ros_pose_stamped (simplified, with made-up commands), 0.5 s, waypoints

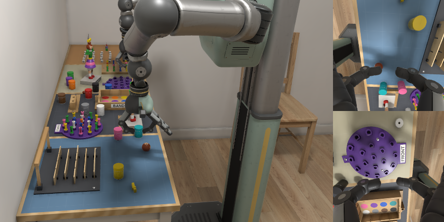R 366 -517 103, -6 1 -100, -100 1 6, 28, tips 0 -23 129, 23 102 129, 0 22 130, -23 103 129. L 379 165 112, 0 0 -100, 100 -3 0, 24, tips 0 22 129, 23 -103 129, 0 -20 130, -23 -100 132. Base. Camera 479 1218 723, -16 -88 -44, -99 16 5
right_pose: {position: {x: 0.3656, y: -0.5173, z: 0.1029}, orientation: {x: 0.703, y: -0.710, z: -0.025, w: 0.015}}
right_gripper: {position: 0.0278}
right_thumb: {thumb_x: 0.0000, thumb_y: -0.0234, thumb_z: 0.1288}
right_index: {index_x: 0.0230, index_y: 0.1024, index_z: 0.1291}
right_middle: {middle_x: 0.0000, middle_y: 0.0221, middle_z: 0.1302}
right_ring: {ring_x: -0.0230, ring_y: 0.1028, ring_z: 0.1290}
left_pose: {position: {x: 0.3789, y: 0.1654, z: 0.1121}, orientation: {x: 0.718, y: 0.696, z: -0.002, w: 0.001}}
left_gripper: {position: 0.0243}
left_thumb: {thumb_x: 0.0000, thumb_y: 0.0221, thumb_z: 0.1289}
left_index: {index_x: 0.0230, index_y: -0.1031, index_z: 0.1285}
left_middle: {middle_x: 0.0000, middle_y: -0.0199, middle_z: 0.1303}
left_ring: {ring_x: -0.0230, ring_y: -0.0996, ring_z: 0.1318}
base: {forward: 0.0000, left: 0.0000, turn_left: 0.000}

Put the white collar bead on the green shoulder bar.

right_pose: {position: {x: 0.3190, y: -0.6252, z: 0.0375}, orientation: {x: 0.608, y: -0.794, z: -0.022, w: 0.015}}
right_gripper: {position: 0.0280}
right_thumb: {thumb_x: 0.0000, thumb_y: -0.0233, thumb_z: 0.1288}
right_index: {index_x: 0.0230, index_y: 0.1021, index_z: 0.1294}
right_middle: {middle_x: 0.0000, middle_y: 0.0223, middle_z: 0.1301}
right_ring: {ring_x: -0.0230, ring_y: 0.1021, ring_z: 0.1290}
left_pose: {position: {x: 0.3787, y: 0.1654, z: 0.1124}, orientation: {x: 0.718, y: 0.696, z: -0.002, w: 0.001}}
left_gripper: {position: 0.0242}
left_thumb: {thumb_x: 0.0000, thumb_y: 0.0224, thumb_z: 0.1290}
left_index: {index_x: 0.0230, index_y: -0.1036, index_z: 0.1289}
left_middle: {middle_x: 0.0000, middle_y: -0.0197, middle_z: 0.1303}
left_ring: {ring_x: -0.0230, ring_y: -0.1031, ring_z: 0.1283}
